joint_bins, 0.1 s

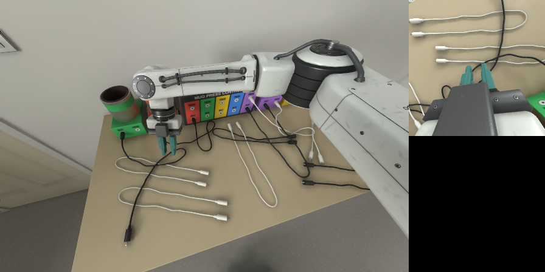R joints 19 86 -96 95 111 -84 -90, 767 236 88, -41 12 -90, 27 96 0, 22. Torso joints 436. Base. Head -14 54. Camera 513 177 497, 56 -15 -81, -25 -97 0

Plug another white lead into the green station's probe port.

126 129 127 129 127 119 107 61 126 128 128 128 128 128
